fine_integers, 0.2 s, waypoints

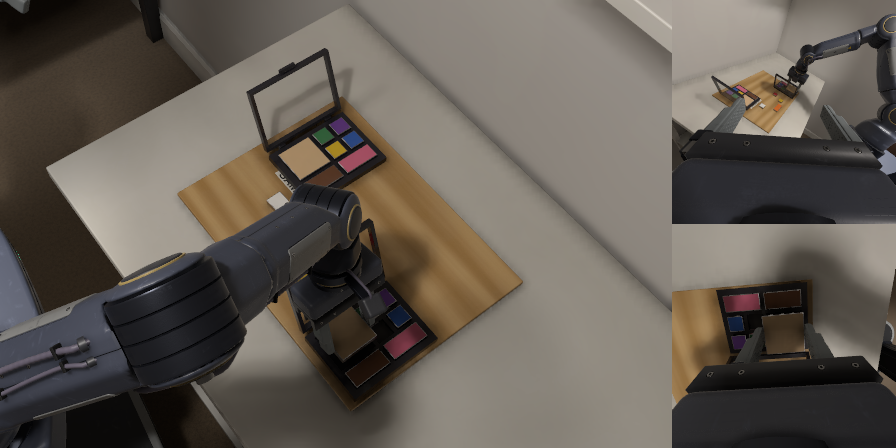R 523 -253 63, 4 -24 -97, -99 -15 0, 58. L 364 252 321, 47 -84 -26, -80 -53 27, 110. Base. Camera 259 -639 1110, 27 44 -86, 87 -49 3
52273,-25306,6280,22552,-19300,2830,5792,36392,25206,32055,18735,-7658,12139,11000,0,0,0

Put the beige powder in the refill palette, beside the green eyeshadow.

52244,-25281,5933,22549,-19302,2829,5328,36375,25224,32055,18731,-7665,12150,11000,12,-4,4
